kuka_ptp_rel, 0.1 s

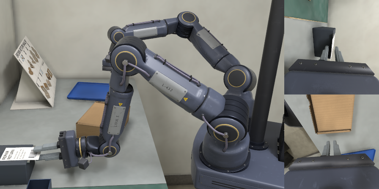R joints 11 52 45 71 -53 83 -62, 570 -130 150, 0 0 -100, 99 16 0, 10. L joints 3 57 -16 108 17 -73 81, 611 362 75, 88 46 -12, 11 6 99, 21. Torso joints 486. Base. Camera 11 1098 632, 31 -88 -36, -94 -35 4

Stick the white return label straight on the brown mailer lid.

R: PTP_REL {A1 -0.04, A2 0.06, A3 -0.02, A4 -0.09, A5 -0.01, A6 0.03, A7 -0.02}
L: PTP_REL {A1 0.02, A2 0.03, A3 0.00, A4 -0.07, A5 -0.01, A6 0.05, A7 -0.01}
L: GRIP(0.0)
